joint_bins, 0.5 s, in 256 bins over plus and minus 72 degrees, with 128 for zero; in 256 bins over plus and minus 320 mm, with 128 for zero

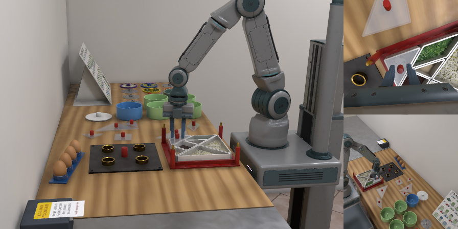R joints -18 14 -25 134 11 34 89, 405 -32 58, 0 0 -100, -97 26 0, 28. Torso joints 457. Base. Camera 672 1470 609, -15 -94 -30, -99 15 2

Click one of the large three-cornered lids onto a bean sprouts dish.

126 123 126 126 123 135 132 65 128 128 128 128
